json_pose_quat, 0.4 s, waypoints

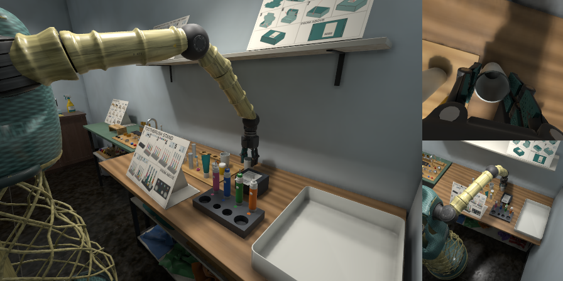R 898 -452 872, 1 0 -100, -10 -99 0, 54. Base. Camera 7 -945 1335, 72 62 -32, 65 -76 -2
{"arm": {"position": [0.898, -0.452, 0.872], "rotation": [0.001, -0.999, 0.051, -0.004], "gripper": 0.054}, "base": [0.000, 0.000, 0.000]}

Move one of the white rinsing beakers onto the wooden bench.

{"arm": {"rotation": [0.000, -0.999, 0.051, -0.003], "gripper": 0.072}}
